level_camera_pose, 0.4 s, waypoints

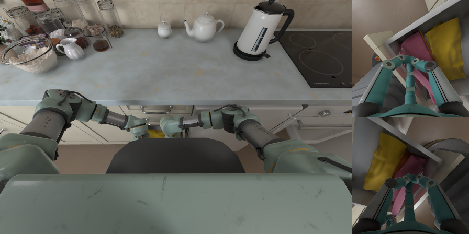R -9 771 266, 9 100 0, 0 1 -100, 0, tips 0 -2 147, 2 7 146, -9 1 145. L -204 778 248, -12 99 -7, -2 7 100, 0, tips 0 3 147, 7 -4 147, -7 -4 146. Base. Head 0 60. Camera 1386, 0 87 50, 100 0 0
R498693317509600500500501400000t500500500i500500500m500500500 L449695312488599493498507600000t500500500i500500500m500500500 B500500500 E500500

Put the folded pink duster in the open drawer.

R498687323509599512501512401053t500534471i465474459m537483465 L449690315487599500500500600053t500467473i460522459m539523460
